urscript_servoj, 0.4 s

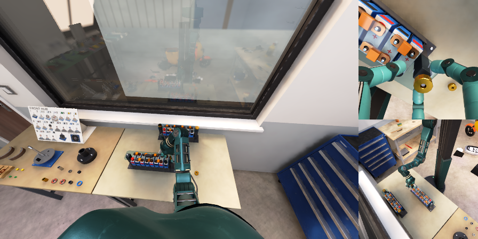R joints -37 22 91 43 -108 105, 368 306 1005, 0 0 -100, 61 -79 0, 45, tips 0 -29 152, 25 15 152, -29 17 153. Torso joints 834. Base. Head 34 46. Camera 97 46 1730, 57 39 -72, 56 -83 0
servoj([-0.6464, 0.3815, 1.5952, 0.7431, -1.8828, 1.8314])
rq_move(178)
set_thumb([0.000, -0.029, 0.152])
set_index([0.025, 0.015, 0.152])
set_middle([-0.029, 0.017, 0.153])
set_torso([0.834])
set_base([0.000, 0.000, 0.0000])
set_head([0.5991, 0.8011])

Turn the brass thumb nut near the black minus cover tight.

servoj([-0.6839, 0.4073, 1.5504, 0.7343, -1.8462, 1.8462])
rq_move(185)
set_middle([-0.024, 0.014, 0.152])
set_base([0.000, 0.000, -0.0003])
